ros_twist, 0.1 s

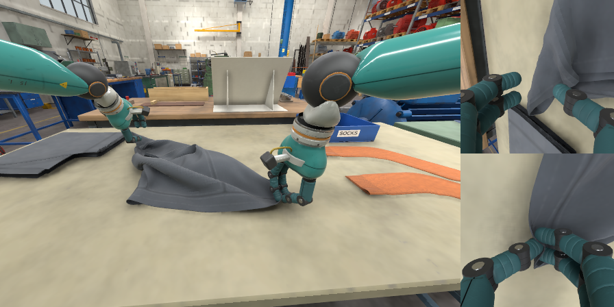R 466 -144 22, 14 6 -99, 92 37 16, 0, tips 0 -2 141, 12 6 144, -12 6 144. L 763 271 79, 70 0 -71, -71 0 -70, 33, tips 0 26 145, 12 -25 146, -12 -25 147. Base. Head -4 27. Camera 200 -6 269, 89 -6 -45, -7 -100 0

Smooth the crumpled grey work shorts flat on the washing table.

right_twist: {linear: {x: 0.000, y: 0.000, z: 0.000}, angular: {x: 0.00, y: 0.00, z: 0.00}}
right_gripper: {position: 0.000}
right_thumb: {thumb_x: 0.000, thumb_y: 0.000, thumb_z: 0.000}
right_index: {index_x: 0.000, index_y: 0.000, index_z: 0.000}
right_middle: {middle_x: 0.000, middle_y: 0.000, middle_z: 0.000}
left_twist: {linear: {x: 0.003, y: 0.011, z: -0.002}, angular: {x: -0.07, y: 0.19, z: 0.00}}
left_gripper: {position: 0.042}
left_thumb: {thumb_x: 0.000, thumb_y: -0.044, thumb_z: -0.002}
left_index: {index_x: 0.000, index_y: 0.036, index_z: 0.000}
left_middle: {middle_x: 0.000, middle_y: 0.031, middle_z: 0.002}
cmd_vel: {linear: {x: 0.000, y: 0.000}, angular: {z: 0.00}}
head: {pan: 0.00, tilt: 0.00}
